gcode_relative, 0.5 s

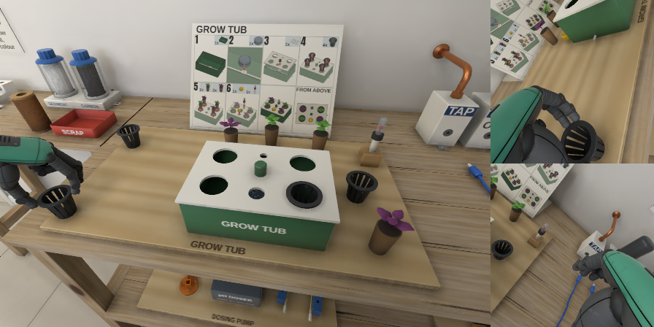R 398 -329 292, 0 0 -100, 100 0 0, 96, tips 15 -12 123, 21 106 124, 4 106 125, -13 107 122, -28 104 102. L 452 400 68, 3 -2 -100, -64 77 -3, 52, tips 15 -9 125, 24 -76 126, 6 -76 125, -10 -40 65, -21 -40 59. Base. Head 6 29. Camera 173 9 390, 77 9 -63, 10 -100 -2

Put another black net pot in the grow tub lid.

T2 G91 G1 X1.8 Y-54.2 Z48.0 A0.0 B0.0 C0.0 S37.4
T2 M100 (ring) 0.0 0.1 -2.3
T2 M100 (little) -0.3 -0.1 -3.1
